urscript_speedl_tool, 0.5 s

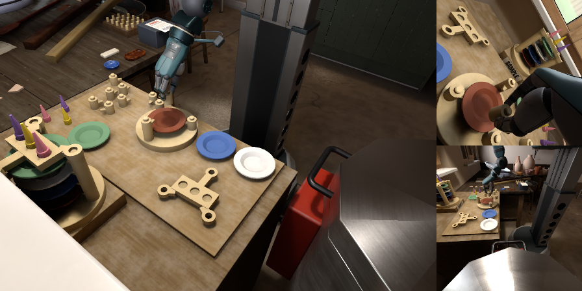R -113 448 656, -16 98 9, -48 0 -88, 12, tips 15 27 125, 15 64 125, 6 43 70. Camera 1294, 4 70 72, 100 -5 0

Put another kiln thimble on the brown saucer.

speedl(in_tool([0.127, -0.003, -0.007, -0.06, 0.01, -0.30]), a=5)
rq_move(255)
set_thumb([0.000, 0.000, 0.000])
set_index([0.000, 0.000, 0.000])
set_middle([0.000, 0.000, 0.000])
